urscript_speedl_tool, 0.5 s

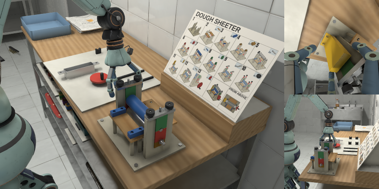R -62 520 818, 15 97 -21, 51 -26 -82, 108, tips 0 -53 147, 58 33 147, -57 33 147. Base. Camera 660, 1 56 83, 100 -2 0

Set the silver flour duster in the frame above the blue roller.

speedl(in_tool([0.000, 0.000, 0.000, 0.00, 0.00, 0.00]), a=5)
rq_move(89)
set_thumb([0.000, 0.000, 0.000])
set_index([-0.014, -0.009, 0.000])
set_middle([0.015, -0.007, 0.000])
set_base([0.000, 0.000, 0.000])
